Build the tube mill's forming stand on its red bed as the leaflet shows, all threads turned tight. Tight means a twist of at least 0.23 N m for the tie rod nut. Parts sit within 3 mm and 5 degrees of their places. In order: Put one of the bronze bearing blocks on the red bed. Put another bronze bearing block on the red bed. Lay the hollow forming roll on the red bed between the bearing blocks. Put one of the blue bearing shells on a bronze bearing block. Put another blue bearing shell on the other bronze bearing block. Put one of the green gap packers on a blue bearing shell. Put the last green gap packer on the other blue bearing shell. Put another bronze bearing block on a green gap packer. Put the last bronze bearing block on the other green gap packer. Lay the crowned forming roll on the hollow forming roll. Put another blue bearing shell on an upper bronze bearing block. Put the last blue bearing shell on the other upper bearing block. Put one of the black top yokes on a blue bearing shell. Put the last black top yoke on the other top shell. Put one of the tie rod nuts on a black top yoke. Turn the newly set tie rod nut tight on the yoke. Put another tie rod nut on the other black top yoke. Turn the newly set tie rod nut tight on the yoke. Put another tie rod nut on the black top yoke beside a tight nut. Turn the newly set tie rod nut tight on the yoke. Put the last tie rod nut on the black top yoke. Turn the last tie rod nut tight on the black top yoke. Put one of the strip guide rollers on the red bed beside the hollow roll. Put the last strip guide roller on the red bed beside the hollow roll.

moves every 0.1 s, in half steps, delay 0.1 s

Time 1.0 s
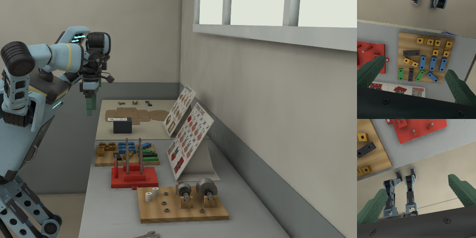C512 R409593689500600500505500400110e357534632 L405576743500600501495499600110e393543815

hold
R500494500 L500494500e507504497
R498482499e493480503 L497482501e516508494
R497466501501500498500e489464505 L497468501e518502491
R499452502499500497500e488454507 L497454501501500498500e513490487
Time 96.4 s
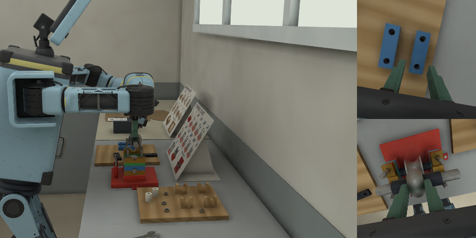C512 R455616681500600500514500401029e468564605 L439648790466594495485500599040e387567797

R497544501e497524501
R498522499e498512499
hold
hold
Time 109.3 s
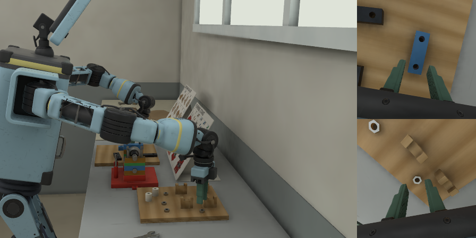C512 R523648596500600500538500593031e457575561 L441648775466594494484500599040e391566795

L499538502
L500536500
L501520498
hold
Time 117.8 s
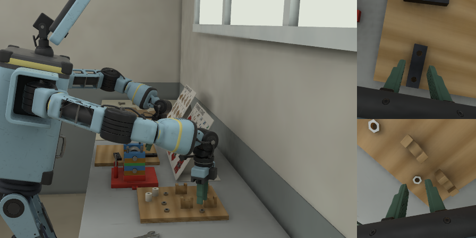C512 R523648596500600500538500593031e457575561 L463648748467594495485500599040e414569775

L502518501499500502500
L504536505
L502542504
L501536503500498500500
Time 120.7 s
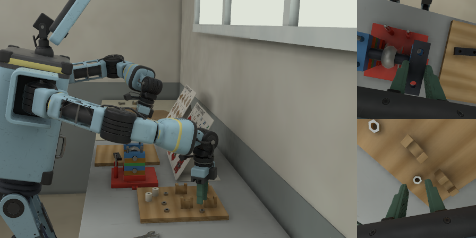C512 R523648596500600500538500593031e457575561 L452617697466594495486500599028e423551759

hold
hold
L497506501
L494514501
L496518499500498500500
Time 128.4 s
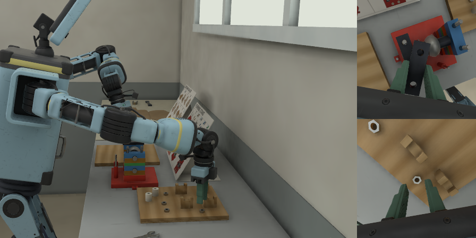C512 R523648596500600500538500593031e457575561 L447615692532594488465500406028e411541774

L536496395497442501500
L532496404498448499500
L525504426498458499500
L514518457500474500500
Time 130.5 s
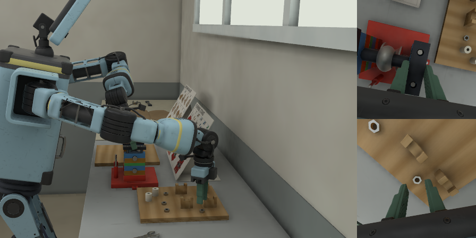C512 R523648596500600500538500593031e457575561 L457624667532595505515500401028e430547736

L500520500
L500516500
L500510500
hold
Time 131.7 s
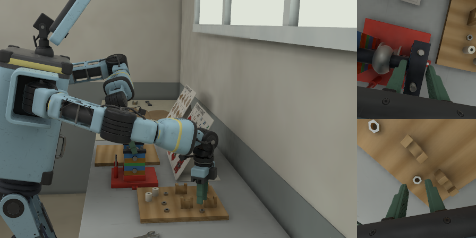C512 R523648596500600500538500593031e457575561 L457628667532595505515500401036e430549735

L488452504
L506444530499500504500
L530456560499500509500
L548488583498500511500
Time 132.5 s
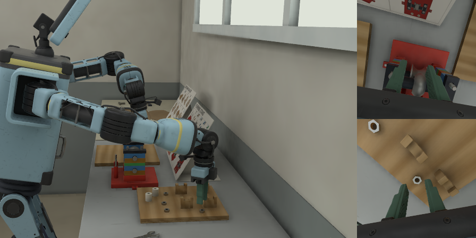C512 R523648596500600500538500593031e457575561 L468622692522598503515500401036e424547755

L523534614499500512500
L520534614499500512500
L516534614499500512500
L514534613499500512500
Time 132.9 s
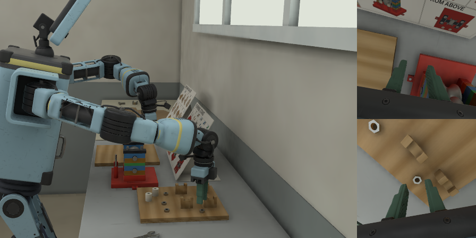C512 R523648596500600500538500593031e457575561 L473629717513599502515500401036e418553769

L511534613498500511500
L509534614498500511500
L508532611501500510500e478518526
L507528591502500508500e486514514
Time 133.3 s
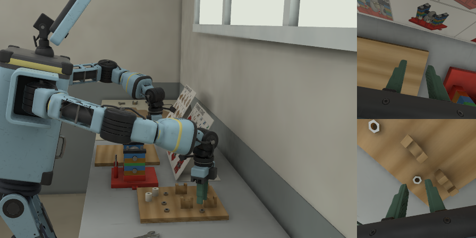C512 R523648596500600500538500593031e457575561 L475637742504600500515499401036e411559779

L506520567500500507500e492514509
L504510534e495508504
L501504510
hold
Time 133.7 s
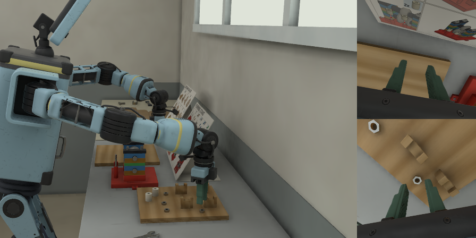C512 R523648596500600500538500593031e457575561 L476641754500600499514500401036e409562781

L500500500
R500502500500498500500
R502508501500490500500
R503518499500482500500
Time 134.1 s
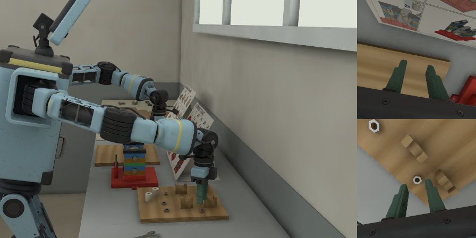C512 R523648596500600500536500593031e457575561 L476640754500600500514500401036e409562781

R503528499500482500500
R502532501500486500500
R502532501500490500500
R501528498
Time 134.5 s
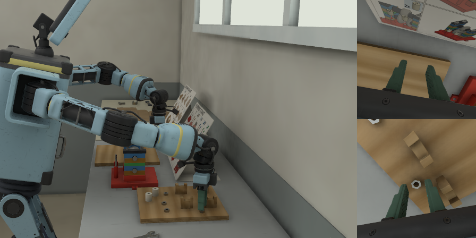C512 R523654596500600500524500597031e457578563 L476640754500600500515500401036e409562781

R500516500
hold
R500500500
R500500500500500500479
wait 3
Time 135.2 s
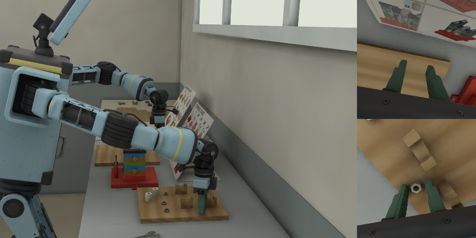C512 R523657596500600500524500597031e457580564 L476640754500600500515500401036e409562781

hold
hold
hold
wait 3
R500474500
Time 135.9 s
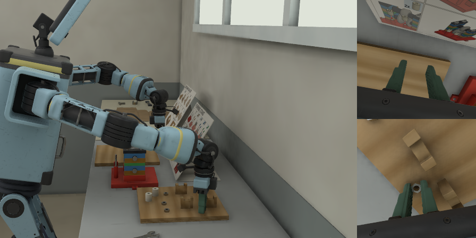C512 R523657596500600500524500597016e457580564 L476640754500600500515500401036e409562781

R495446504500498500500
R483424522500488500500
R464422543500478500500
R450434565500466500500e494466484
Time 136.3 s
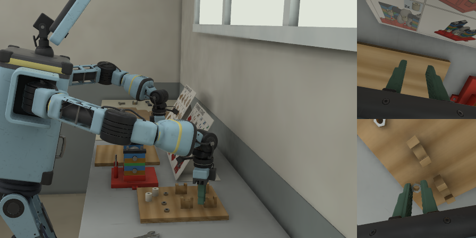C512 R522647598500600500520500598016e456576561 L476640754500600500515500401036e409562781

R436454578501458503500e499474494
R432466584501456503500e503484502
R431468586502454501500
R431468586501452503500
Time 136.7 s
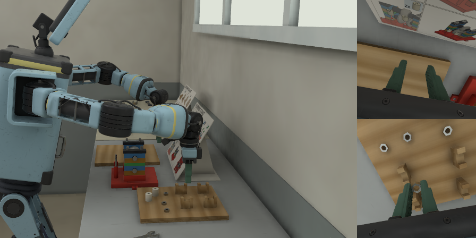C512 R509635614501600500491500600016e456570559 L476641754500600500515500401036e409562781

R431466586499454502500 L500498500
R430468588500454500500
R430468588502454501500e520484539
R431468586501454503500e524482547
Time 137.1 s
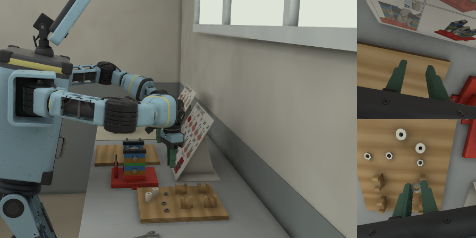C512 R493628633501600500456501590016e459568564 L476640754500600500515500401036e409562781

R431466586499452502500e526484555
R431470586499454502500e524488562
R434466586502456501500e521484567
R434470581502456501500e517484569
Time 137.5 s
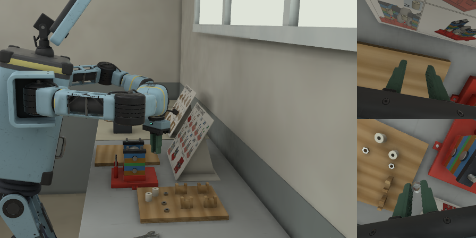C512 R477621652500600499427501569016e464564576 L476641754500600500515500401036e409562781

R441476571502460501500
R460494550500472500500
R479516524500486500500
R492514509
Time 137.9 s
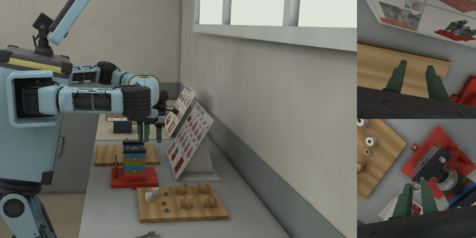C512 R465616666500600500411501545016e467562589 L476640754500600500515500401036e409562781

R499504502
hold
hold
R499508502
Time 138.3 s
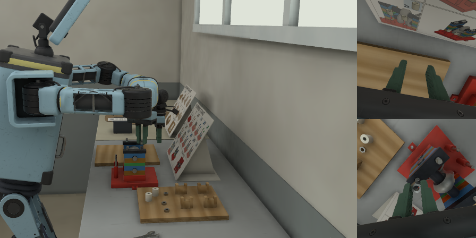C512 R463618668500600500410500543016e467563590 L476640754500600500514500401036e409562781

R499516502
R498520499
R500516500
R500510500
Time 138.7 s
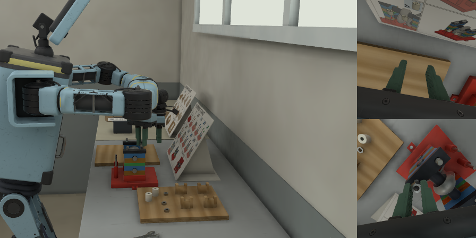C512 R463621668500600500410500543016e467565591 L476641754500600500515500401036e409562781

hold
hold
hold
R500502500
R500504500
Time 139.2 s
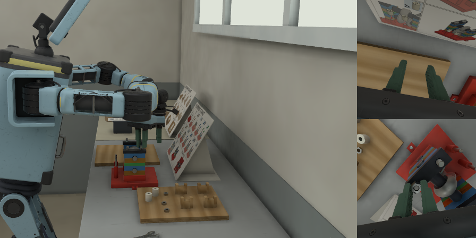C512 R463622668500600500410500543016e467566591 L476640754500600500515500401036e409562781

R500504500
R500504500500508500500
R500506500500548500500
R500506500500592500500e502502501
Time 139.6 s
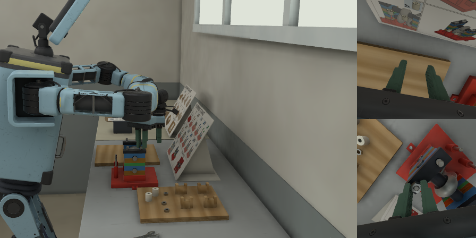C512 R463623668500600500413500549016e467566591 L476640754500600500515500401036e409562781

R500506500500614500500
R500506500501618498500
R500506500501618498500e500502500
R500506500501618498500
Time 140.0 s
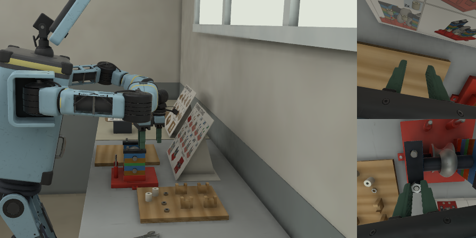C512 R463623668500600500480500598016e468567591 L476641754500600500515500401036e409562781

R501506498500618500500
R501506498500618500500
R501506498501616498500e500502500
R501506498501618498500
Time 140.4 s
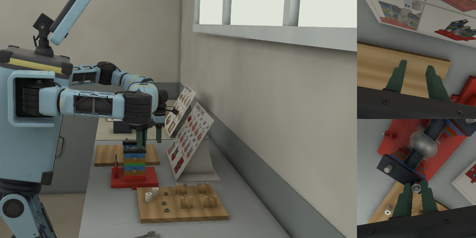C512 R463623668500600500562500578016e467567591 L476641754500600500515500401036e409562781

R501506498500620500500
R501504498500620500500e499504502
R499504497498618499500
R498506499498616499500
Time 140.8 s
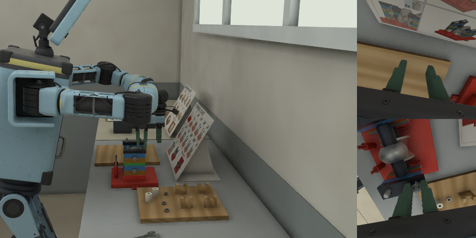C512 R463623668500600500600500500016e467568590 L476640754500600500515500401036e409562781

R498506499501618498500e500502500
R498504499501618498500
R498504499500618500500
R498504499500616500500
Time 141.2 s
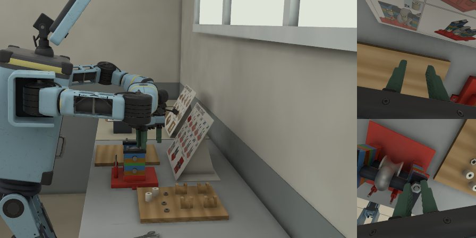C512 R463623668500600500562500422016e467568590 L476641754500600500514500401036e409562781

R498504499501616498500e500504500
R498504499501618498500
R498504499500618500500
R498504499500616500500e499504502
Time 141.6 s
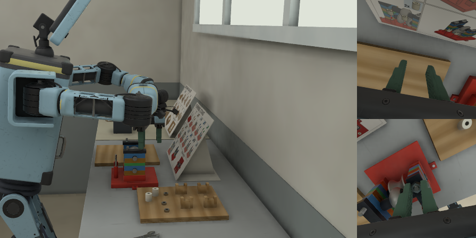C512 R463623668500600500478500402016e467569590 L476641754500600500515500401036e409562781

R500504500501610498500
R500504500500600500512
R500504500500562500500
hold
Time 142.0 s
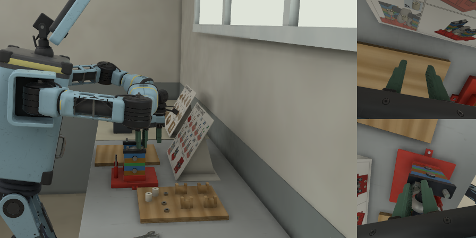C512 R463623668500600500417499445025e467570591 L476640754500600500515500401036e409562781

hold
R500500500500492500500
R500500500500452500500e500492500
R500502500500408500500
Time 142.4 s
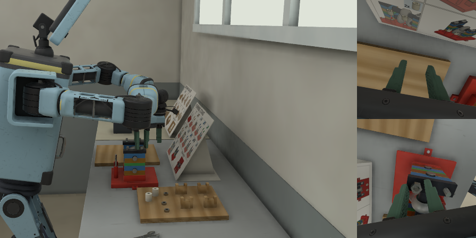C512 R463624668500600500419500442028e467571591 L476640754500600500515500401036e409562781

R500500500500386500500
R498502499499384502500
R500500500499384502500e500492500
R500500500499384502500
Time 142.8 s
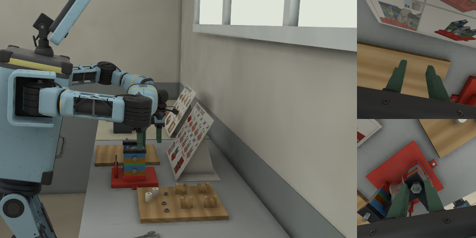C512 R463624668500600500490500401028e467570591 L476640754500600500515500401036e409562781

R501500498499384502500
R500502500499384502500
R500500500499384502500e502492501
R500500500499384502500
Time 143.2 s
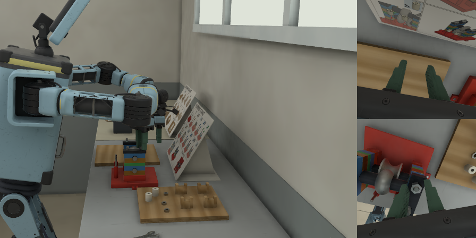C512 R463624668500600500571500430028e467569590 L476641754500600500514500401036e409562781

R500500500499384502500
R500500500499384502500
R500500500500384500500e500494500
R500500500500384500500
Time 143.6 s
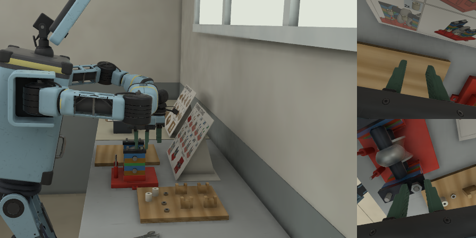C512 R463624668500600500599500511028e467568591 L476640754500600500515500401036e409562781

R500500500499384502500
R500502500499384502500
R500500500499384502500e500492500
R500500500499384502500
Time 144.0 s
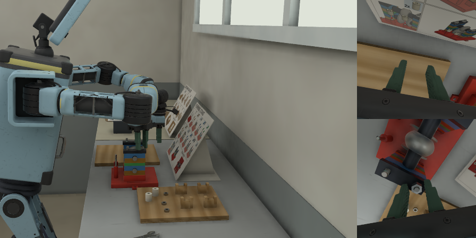C512 R463624668500600500554500584028e467568591 L476640754500600500515500401036e409562781

R502500501500384500500
R500502500499384502500
R500500500499384502500e500494500
R500500500499386502500
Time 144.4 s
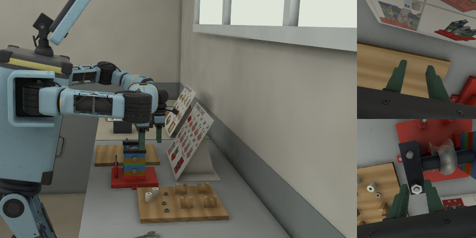C512 R463624668500600499468500595028e467567591 L476641754500600500515500401036e409562781

R500500500500396500500
R500500500502412501479
R500500500502448501500
R500500500500482500500
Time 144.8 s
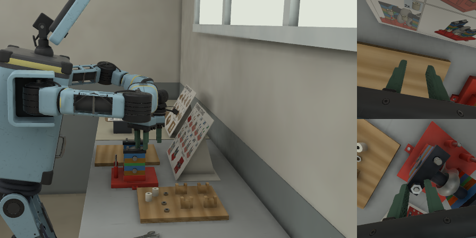C512 R463624668500600500414500551021e467567591 L476641754500600500515500401036e409562781

hold
R500500500500510500500
R500500500500550500500e502496501
R500500500500594500500
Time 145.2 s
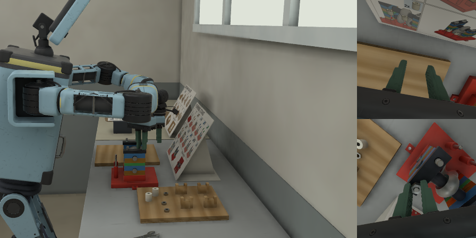C512 R463624668500600500416500555016e467567591 L476640754500600500514500401036e409562781

R500500500501614498500
R500500500501614498500e500500500
R500500500501616498500
R500500500501616498500
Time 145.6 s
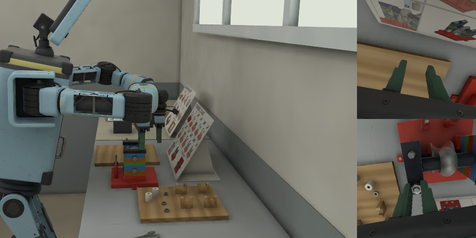C512 R463624668500600500485500599016e468567591 L476640754500600500515500401036e409562781

R501500498501618498500e500500500
R501500498500616500500
R501502498500616500500
R501500498499616497500e499502502
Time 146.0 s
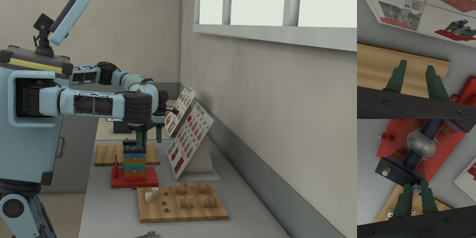C512 R463624668499600500567500574016e468567590 L476641754500600500515500401036e409562781

R501500498499618497500
R501502498501618498500
R501502498501618498500e500500500
R501502498501616498500
